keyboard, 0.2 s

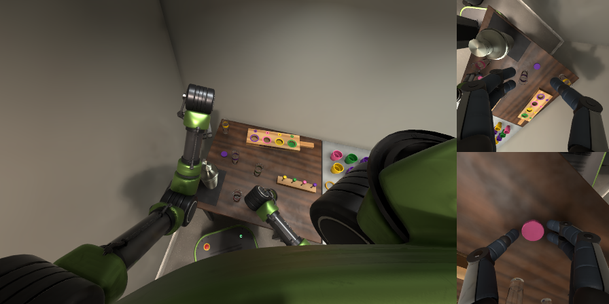R 172 867 197, 0 100 0, -91 0 -42, 45, tips 0 -31 145, 12 30 147, -12 30 147. L -99 563 437, 0 100 0, -27 0 96, 56, tips 0 37 146, 12 -35 146, -12 -35 146. Base. Head -15 60. Camera 885, 0 87 50, 100 0 0

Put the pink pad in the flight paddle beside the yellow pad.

R> x1
